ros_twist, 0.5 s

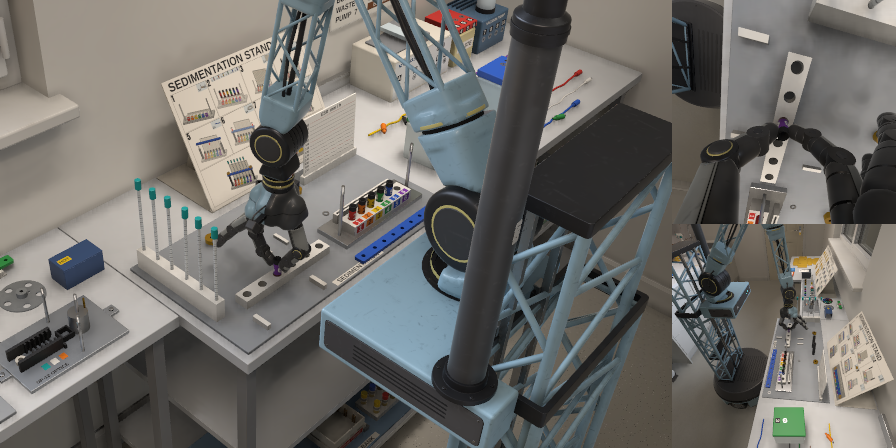R 487 -9 848, -1 0 -100, 98 17 -1, 10, tips 0 -19 175, 30 120 161, 0 14 178, -30 120 161. Camera -419 969 1952, 49 -63 -60, -76 -65 6

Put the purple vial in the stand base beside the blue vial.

twist: {linear: {x: 0.001, y: -0.004, z: 0.039}, angular: {x: 0.00, y: 0.00, z: 0.00}}
gripper: {position: 0.000}
thumb: {thumb_x: 0.000, thumb_y: 0.000, thumb_z: 0.000}
index: {index_x: 0.000, index_y: -0.025, index_z: 0.016}
middle: {middle_x: 0.000, middle_y: 0.000, middle_z: 0.000}
ring: {ring_x: 0.000, ring_y: -0.025, ring_z: 0.016}
